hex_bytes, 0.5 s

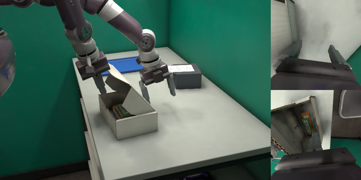R -127 440 940, 21 96 20, -92 27 -29, 0. L 74 518 1022, 21 98 0, 93 -20 31, 91. Base. Camera 585, -2 43 90, 100 4 0

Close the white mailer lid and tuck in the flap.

8036A2B18B3E6A97F0FFF7F880B80C80080080001C800800800
